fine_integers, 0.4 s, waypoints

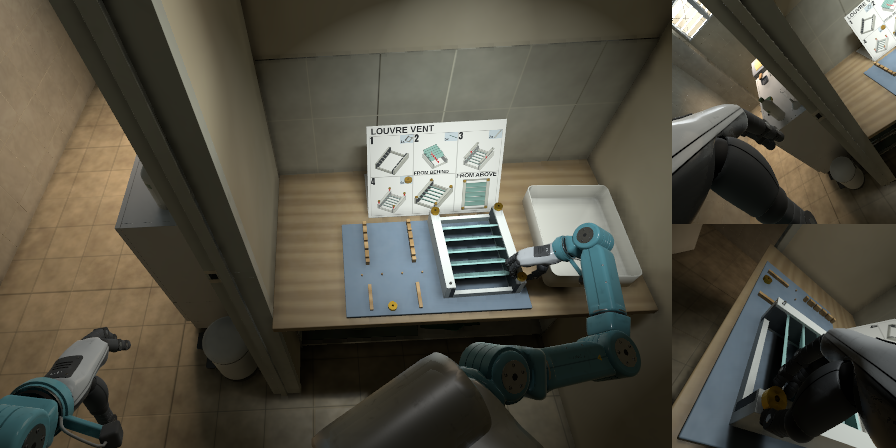R 161 -645 95, 1 0 -100, 87 50 1, 23, tips 15 28 124, 21 65 125, 4 66 125. L 436 216 578, 0 0 -100, -82 57 0, 96, tips 15 12 123, 21 -106 124, 4 -106 125. Base. Camera 73 108 1216, 43 -38 -82, -71 -70 -4
16146,-64518,9540,15703,27167,103,2320,1528,2750,12406,2124,6530,12509,397,6611,12531,43550,21613,57793,14471,-27829,34,9600,1516,1199,12309,2119,-10565,12424,409,-10618,12530,0,0,0

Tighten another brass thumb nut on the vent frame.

15977,-64435,9570,25662,18171,-73,430,1630,3873,12133,2030,6011,12320,397,6314,12334,43425,21722,57815,14564,-27865,-3,9600,1516,1199,12309,2119,-10565,12424,409,-10619,12530,-7,-8,-3
